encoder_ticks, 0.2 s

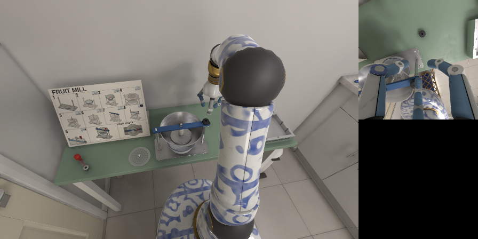R joints 3 19 -13 99 6 62 123, 494 -97 1024, 0 1 -100, -77 -64 -1, 46, tips 0 -31 147, 27 15 146, -27 15 146. Torso joints 529. Base. Head -11 50. Camera 16 136 1549, 63 -12 -77, -19 -98 0
2077,2266,1900,3178,2112,2756,3443,46,0,-31,147,27,15,146,-27,15,146,529,0,0,2048,1924,2617

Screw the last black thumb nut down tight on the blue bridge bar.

2126,2320,1943,3138,2106,2737,3189,46,0,-31,147,27,15,146,-27,15,146,529,0,0,2048,1924,2617
